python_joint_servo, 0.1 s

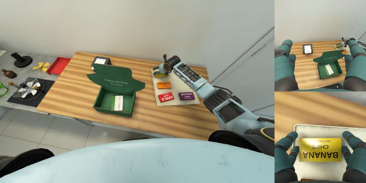R joints 39 30 -46 69 34 -57 116, 636 -244 34, 50 2 -87, 4 -100 0, 93, tips 19 -55 131, 19 54 131, -19 56 130, -19 -57 130. L joints 27 59 46 130 101 -99 108, 367 321 562, 79 -47 -39, -46 -88 13, 112, tips 19 66 131, 19 -66 131, -19 -66 131, -19 66 131. Torso joints 825. Base. Head -5 60. Camera 119 -5 647, 49 -5 -87, -9 -100 0
right.servo_j([0.684, 0.523, -0.812, 1.211, 0.589, -0.998, 2.029])
right.gripper.move(0.093)
right.move_thumb(0.019, -0.055, 0.131)
right.move_index(0.019, 0.054, 0.131)
right.move_middle(-0.019, 0.056, 0.130)
right.move_ring(-0.019, -0.057, 0.130)
left.servo_j([0.472, 1.030, 0.797, 2.269, 1.761, -1.725, 1.888])
left.gripper.move(0.112)
left.move_thumb(0.019, 0.066, 0.131)
left.move_index(0.019, -0.066, 0.131)
left.move_middle(-0.019, -0.066, 0.131)
left.move_ring(-0.019, 0.066, 0.131)
torso.move(0.825)
base.move(0.000, 0.000, 0.000)
head.move(-0.091, 1.053)

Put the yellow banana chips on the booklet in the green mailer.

right.servo_j([0.685, 0.563, -0.795, 1.307, 0.601, -1.069, 2.050])
right.move_index(0.019, 0.055, 0.131)
right.move_middle(-0.019, 0.052, 0.131)
right.move_ring(-0.019, -0.052, 0.131)
